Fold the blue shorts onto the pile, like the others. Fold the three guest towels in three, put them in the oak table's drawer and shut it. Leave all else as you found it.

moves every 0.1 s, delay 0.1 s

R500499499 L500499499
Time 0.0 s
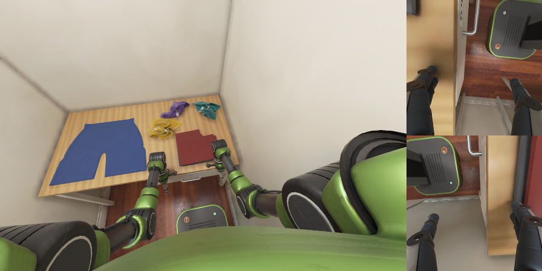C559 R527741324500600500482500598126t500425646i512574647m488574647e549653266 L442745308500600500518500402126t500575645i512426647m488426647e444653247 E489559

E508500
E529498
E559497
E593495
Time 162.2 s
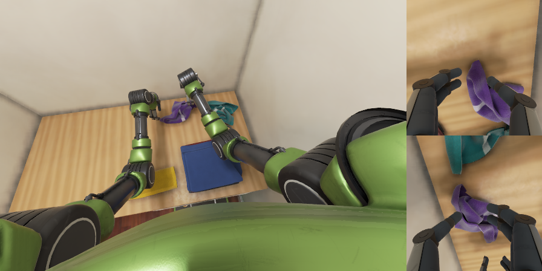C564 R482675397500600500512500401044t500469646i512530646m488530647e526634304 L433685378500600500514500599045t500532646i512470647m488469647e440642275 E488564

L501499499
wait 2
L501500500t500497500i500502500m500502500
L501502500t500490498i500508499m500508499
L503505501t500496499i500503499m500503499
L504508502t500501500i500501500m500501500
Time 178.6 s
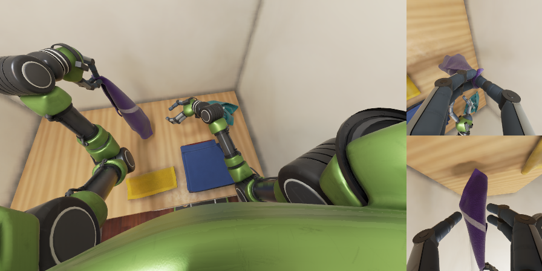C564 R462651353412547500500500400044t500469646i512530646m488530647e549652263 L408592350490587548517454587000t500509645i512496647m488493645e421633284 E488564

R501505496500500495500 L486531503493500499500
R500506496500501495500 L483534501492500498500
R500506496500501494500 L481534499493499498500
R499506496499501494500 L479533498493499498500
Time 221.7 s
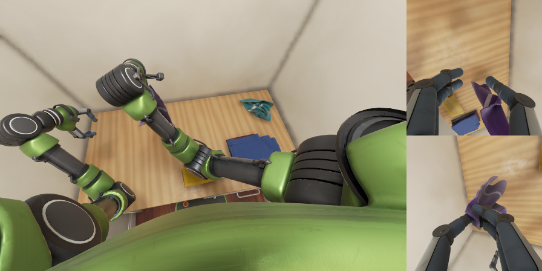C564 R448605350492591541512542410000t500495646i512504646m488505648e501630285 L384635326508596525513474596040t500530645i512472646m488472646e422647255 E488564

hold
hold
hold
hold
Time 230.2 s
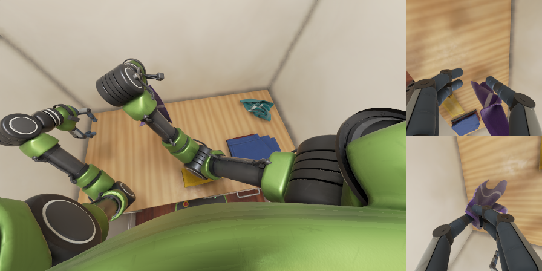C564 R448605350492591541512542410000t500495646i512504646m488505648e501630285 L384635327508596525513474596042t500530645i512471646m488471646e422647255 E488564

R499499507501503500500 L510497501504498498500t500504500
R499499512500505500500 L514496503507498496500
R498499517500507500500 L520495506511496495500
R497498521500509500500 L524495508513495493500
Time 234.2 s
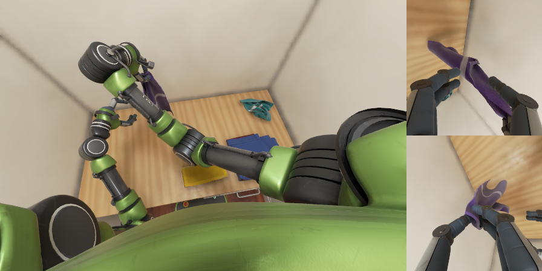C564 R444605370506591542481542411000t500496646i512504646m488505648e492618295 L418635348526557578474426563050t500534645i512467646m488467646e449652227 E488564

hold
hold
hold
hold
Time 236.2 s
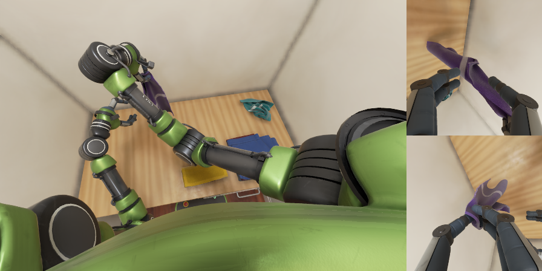C564 R444605370506591542481542411000t500496646i512504646m488505648e492618295 L418635348526557578474426563050t500534645i512467646m488467646e449652227 E488564

hold
hold
hold
hold
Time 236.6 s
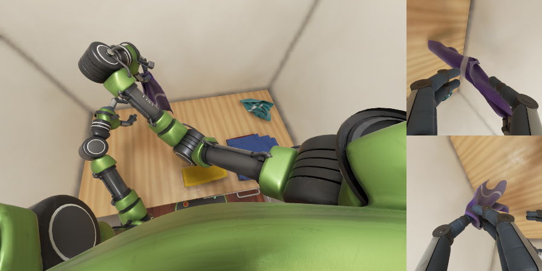C564 R444605370506591542481542411000t500496646i512504646m488505648e492618295 L418635348526557578474426563050t500534645i512467646m488467646e449652227 E488564

hold
L502500500t500499500
L503501502t500492499i500506500m500506500
L504504504t500497500i500503500m500503500
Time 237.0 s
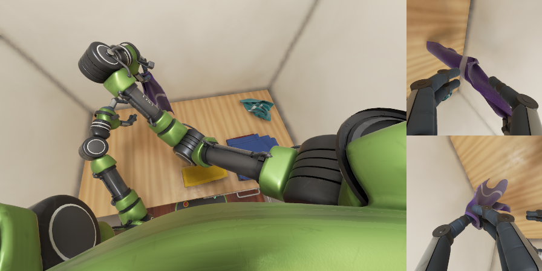C564 R444605370506591542481542411000t500496646i512504646m488505648e492618295 L418635348526557578474426563047t500532645i512468646m488468646e449652227 E488564

L506506507t500493499i500506499m500506499
L508509511t500483495i500514497m500514497
L510512515t500501501i500500501m500500501
L511513517m500496501
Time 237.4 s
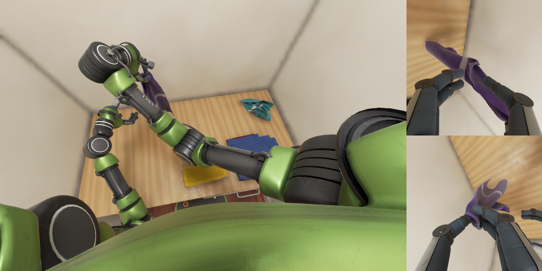C564 R444605370506591542481542411000t500496646i512504646m488505648e492618295 L419637351526557578474427563026t500521643i512477645m488477645e449652227 E488564

L511514517
L511514517i500497500
L511515517
L510513515
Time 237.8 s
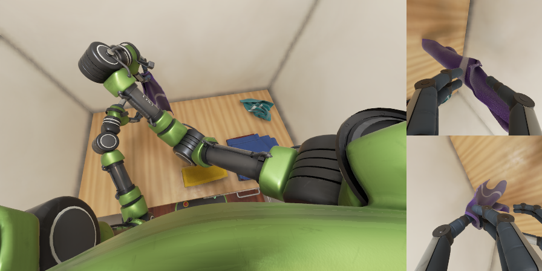C564 R444605370506591542481542411000t500496646i512504646m488505648e492618295 L423643357525557578474426563041t500530646i512471647m488471646e447652229 E488564

L509511512
L507507508
L506504505
L504502503
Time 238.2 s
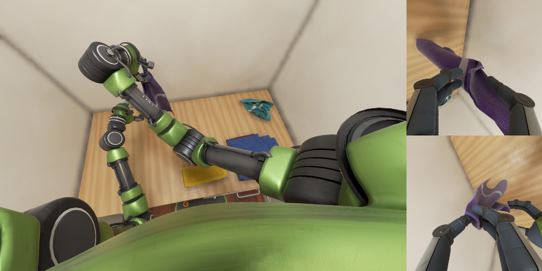C564 R444605370506591542481542411000t500496646i512504646m488505648e492618295 L425646361526557578474426563042t500530646i512471646m488471646e447652230 E488564

hold
hold
hold
hold
hold
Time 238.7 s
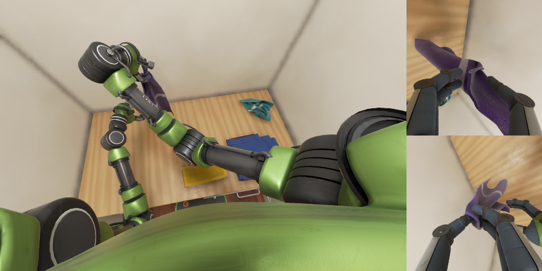C564 R444605370506591542481542411000t500496646i512504646m488505648e492618295 L425646361526557578474426563042t500530646i512471646m488471646e447652230 E488564

hold
hold
L501499499
hold
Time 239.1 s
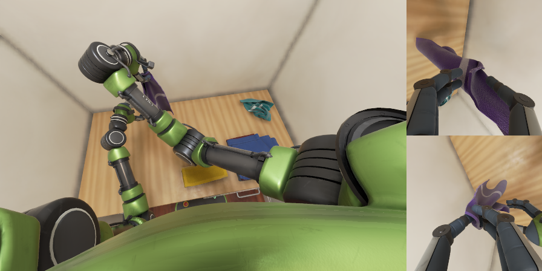C564 R444605370506591542481542411000t500496646i512504646m488505648e492618295 L425646361526557578474426563042t500530646i512471646m488471646e447652230 E488564

hold
L503498499t500494500i500505500m500505500
L504498499
Lt500494500i500505500
Lt500494500i500505500m500505500
Lt500494500i500505500m500505500
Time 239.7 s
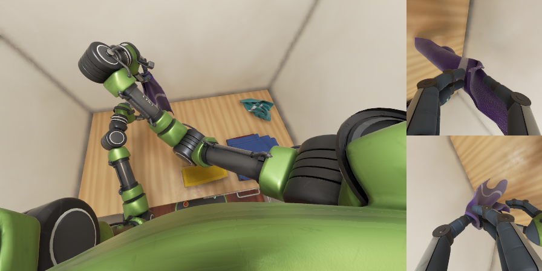C564 R444605370506591542481542411000t500496646i512504646m488505648e492618295 L426646361526557578474426563029t500523646i512477646m488476646e447652230 E488564

Lt500494500i500505500
Lt500494500i500505500m500505500
Lt500494500i500505500m500505500
Lt500494500i500505500
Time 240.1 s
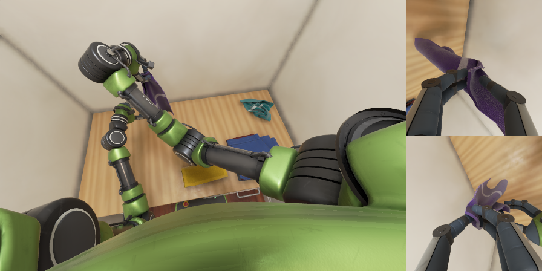C564 R444605370506591542481542411000t500496646i512504646m488505648e492618295 L426646361526557578474426563016t500515646i512483646m488482646e447652230 E488564

Lt500494500i500505500m500505500
Lt500494500i500505500m500505500
Lt500494500i500505500m500505500
Lt500494500i500505500m500505500
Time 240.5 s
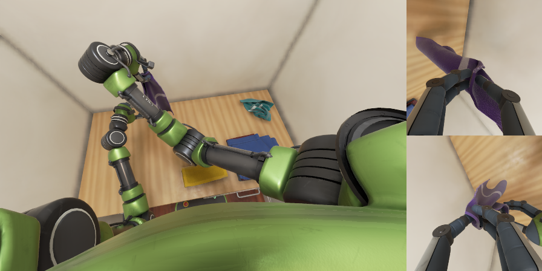C564 R444605370506591542481542411000t500496646i512504646m488505648e492618295 L426646361526557578474426563005t500509646i512488647m488487646e447652230 E488564

Lt500494500i500505500m500505500
Lt500494499i500505500m500505500
Lt500495499i500506500m500506500
Lt500497499i500507499m500507499
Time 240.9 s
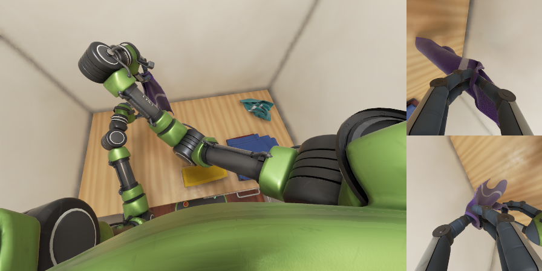C564 R444605370506591542481542411000t500496646i512504646m488505648e492618295 L426646361526557578474426563000t500506647i512490648m488490647e447652230 E488564

Li500508499m500508499
Li500506498m500508498
Lt500493497m500505498
Lt500481490i500514493m500513493
Lt500471482i500523488m500521488
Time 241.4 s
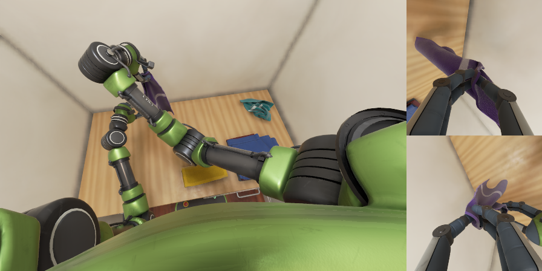C564 R444605370506591542481542411000t500496646i512504646m488505648e492618295 L426646361526557578474426563000t500507648i512492648m488492648e447652230 E488564

Lt500466477i500527484m500526485
Li500526485
Lt500468479
hold
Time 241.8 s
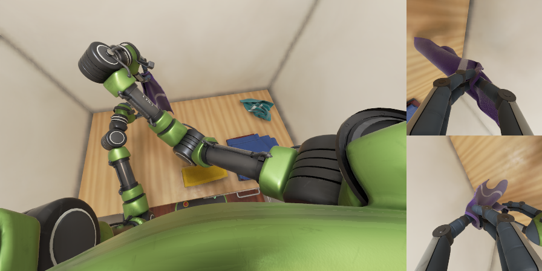C564 R444605370506591542481542411000t500496646i512504646m488505648e492618295 L426646361526557578474426563000t500505646i512494647m488494647e447652230 E488564

hold
hold
hold
hold
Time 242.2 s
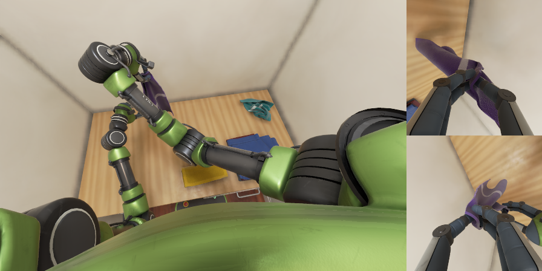C564 R444605370506591542481542411000t500496646i512504646m488505648e492618295 L426646361526557578474426563000t500505646i512494647m488494647e447652230 E488564

hold
hold
hold
hold
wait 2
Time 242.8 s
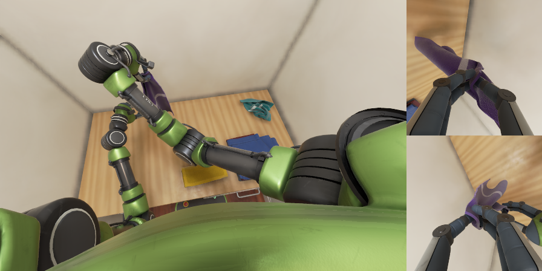C564 R444605370506591542481542411000t500496646i512504646m488505648e492618295 L426646361526557578474426563000t500505646i512494647m488494647e447652230 E488564

hold
hold
hold
hold
hold
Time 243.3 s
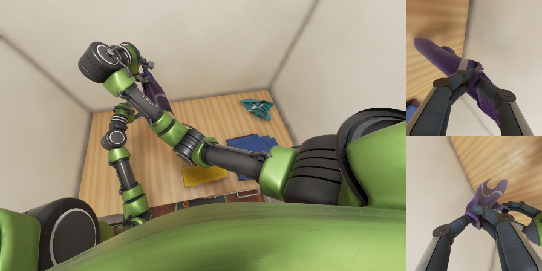C564 R444605370506591542481542411000t500496646i512504646m488505648e492618295 L426646361526557578474426563000t500505646i512494647m488494647e447652230 E488564

hold
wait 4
L499498499500500501500
R503500500 L496497500499501502500
R504501500499499500500 L491495500497502504500
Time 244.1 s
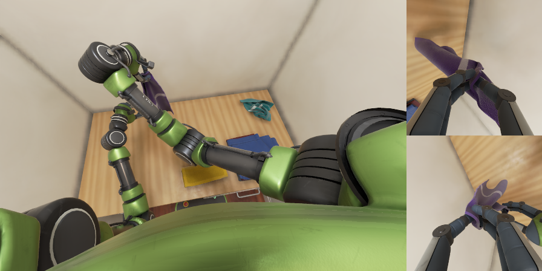C564 R444605370506591542481542411000t500496646i512504646m488505648e492618295 L425646361525558578475426563000t500505646i512494647m488494647e447652230 E488564

R506502501 L486493501494503506500
R507503501498498500500 L480490503492504508500
R509504502498497500500 L475487504490505510500
R510505502498497500500 L473484505489506511500
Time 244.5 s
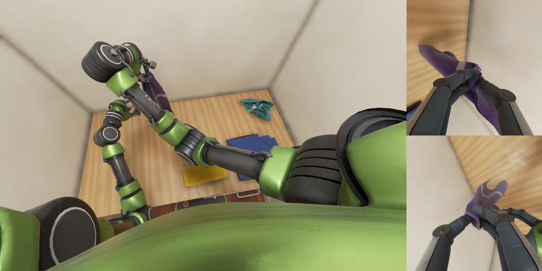C564 R445606370505591540482541410000t500496646i512504646m488505648e494619296 L419644362524565572483430569000t500505646i512494647m488494647e444652237 E488564

R510505502498496500500 L474482506488507512500
R510505501498497499500 L476480507488507512500
R510505501498496499500 L479479508488507512500
R509505501 L482477509489506511500
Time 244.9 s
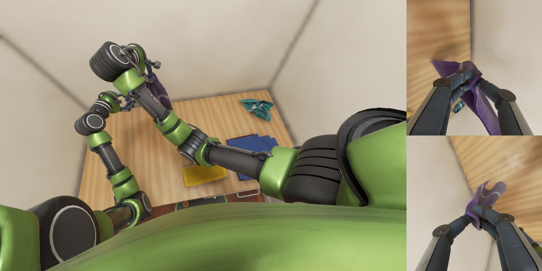C564 R448608371504592538486539409000t500495646i512504646m488505648e496621296 L411638365520576562497438578000t500504646i512494647m488494647e436650250 E488564

R509504502499497500500 L485475510489505511500
R509504502498497500500 L488473511490505510500
R509504502498497500500 L489471511490505510500
R509505501498497500500 L490469512490506510500
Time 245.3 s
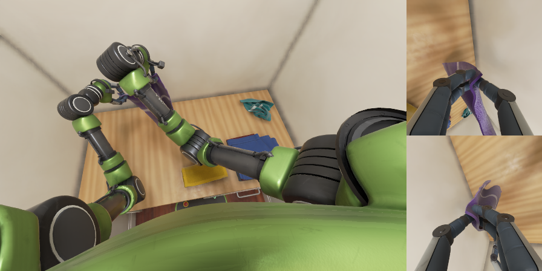C564 R450610372503593537490537408000t500495646i512504646m488505648e498622296 L406631368514585551508447585000t500504646i512494647m488494647e429646264 E488564

R509505501498497500500 L491467512490506510500
R508504501498497500500 L492465513490506510500
R508503501498497500500 L493464513491505510500
R507503501 L495466513492504509500
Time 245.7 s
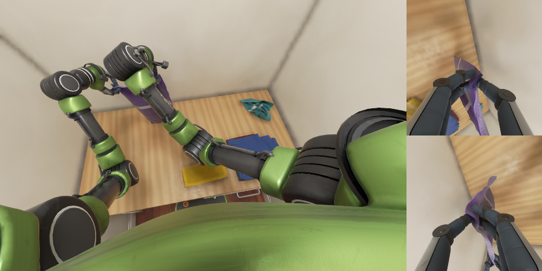C564 R452611372502594535493535407000t500495646i512504646m488505647e500624297 L403621372507591541519458589000t500504646i512494647m488494647e423638278 E488564

R507502500499498499500 L497470511493504507500
R505502500 L499477508495503505500
R504501499 L500484505496502504500
R503500499500499500500 L500491502
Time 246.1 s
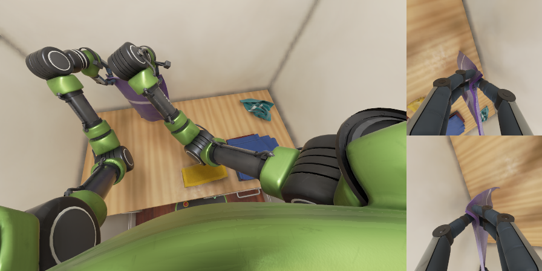C564 R453612372502594534495534406000t500495646i512504646m488505647e501624297 L402613375503594535525465591000t500504646i512494647m488494647e420631287 E488564

hold
hold
hold
hold
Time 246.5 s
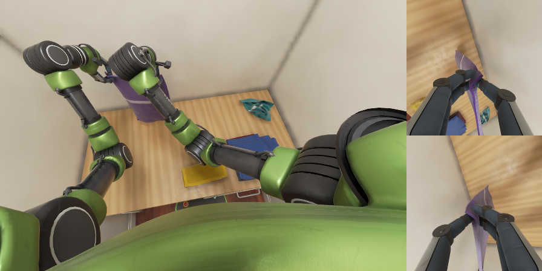C564 R454612373502594534495534406000t500495646i512504646m488505647e501625297 L402612375502594534525467591000t500504646i512494647m488494647e420630288 E488564

L501499499
hold
B499499501
B495492508
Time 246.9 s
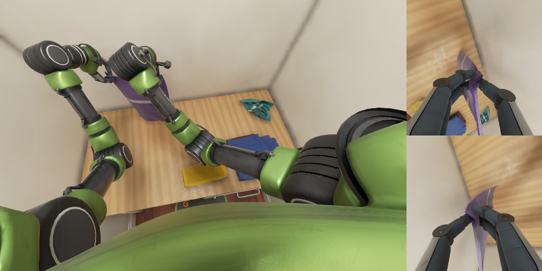C564 R454612373502594534495534406000t500495646i512504646m488505647e502625297 L402612375502594534525467591000t500504646i512494647m488494647e420630288 E488564

B487479521
B480467533
B477462537
B480467533
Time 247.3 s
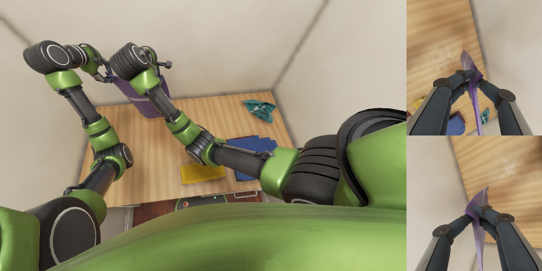C564 R455613372502594534495534406000t500495646i512504646m488505647e503625296 L403612375502594534525467591000t500504646i512494647m488494647e422630287 E488564

B487479521
B491492512
B485498516
B471498530
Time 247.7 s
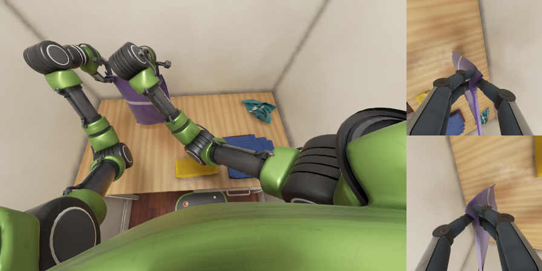C564 R452612373501594534495534406000t500495646i512504646m488505647e498625299 L401612376501594534526467591000t500504646i512494647m488494647e417630290 E488564

B459495542
B456493543
B464494534
B480496518
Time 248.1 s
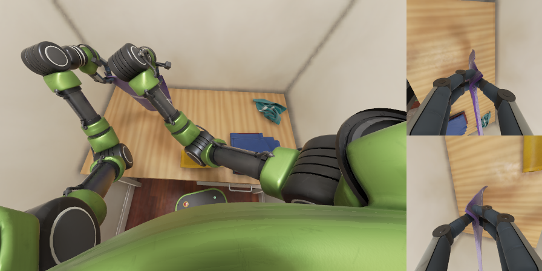C563 R454611372502594535495535407000t500496646i512504646m488505647e503625299 L402611375502594535525466590000t500504646i512494647m488494647e422631290 E488564

hold
hold
hold
hold
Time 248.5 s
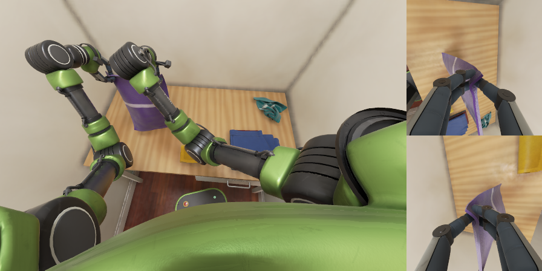C564 R453614373502594534495534406000t500496646i512504646m488505647e501624295 L401613376502594533525467591000t500504646i512494647m488494647e420630286 E488564

hold
hold
hold
hold
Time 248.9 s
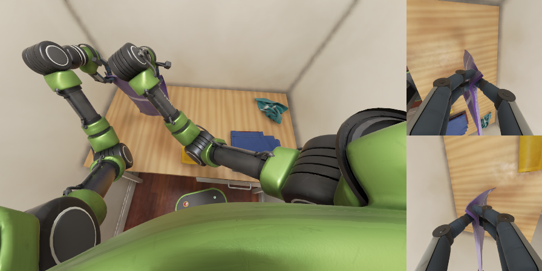C564 R454612372502594535495535406000t500496646i512504646m488505647e502625298 L402612375502594534525466591000t500504646i512494647m488494647e421630289 E488564

hold
hold
hold
hold
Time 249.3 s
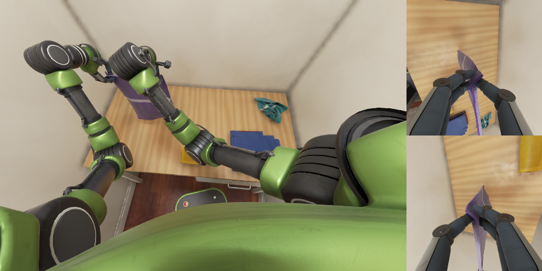C564 R454613373502594534495534406000t500496646i512504646m488505647e501624296 L402613376502594534525467591000t500504646i512494647m488494647e420630287 E488564

hold
R502498497 L502498497
R502499500
hold
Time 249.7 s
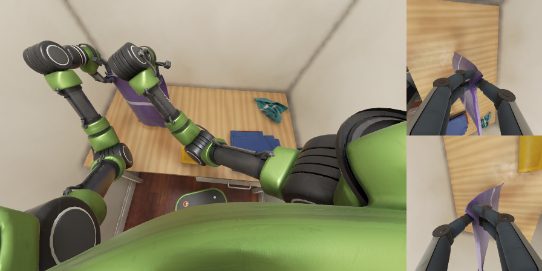C564 R453612373502594534495535406000t500496646i512504646m488505647e501625297 L402612376502594534525467591000t500504646i512494647m488494647e420630288 E488564

hold
hold
R502502498 L502501498
R502505498 L502504498
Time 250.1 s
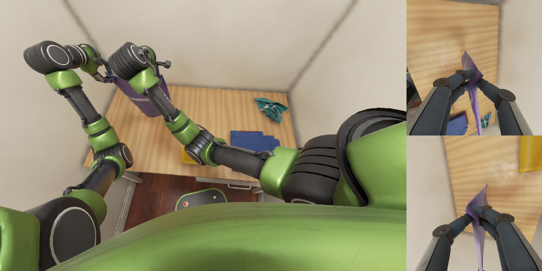C564 R453612373502594534495534406000t500496646i512504646m488505647e501624297 L402613375502594534525467591000t500504646i512494647m488494647e420630288 E488564

R502511498499500500500 L502511499499500500500
R502517499498500500500 L501517499
R502525500 L501525500498500500500
R501531500497500500500 L500530499497500500500
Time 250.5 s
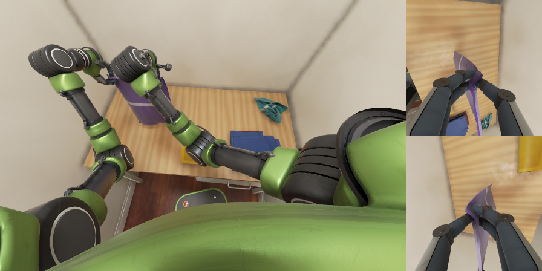C564 R453617373502594533495533406000t500496646i512504646m488505647e503626296 L402617376502594533525468591000t500504646i512494647m488494647e421632286 E488564

R501534499497500501500 L501533498
R502533499497500501500 L501533498497500501500
R502532498497500501500 L501532498497500501500
R502530498497499500500 L501530497497500501500
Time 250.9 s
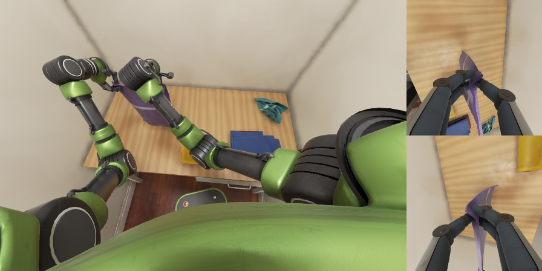C564 R453627373502595530495530405000t500496646i512504646m488505647e506629294 L402627375502595530526470592000t500504646i512494647m488494647e423635283 E488564

R502528494496500500500 L500528494497500500500
R501526489496500500500 L500526488496500500500
R501523481496500500500 L500523481496500500500
R500522474496500501500 L500521474
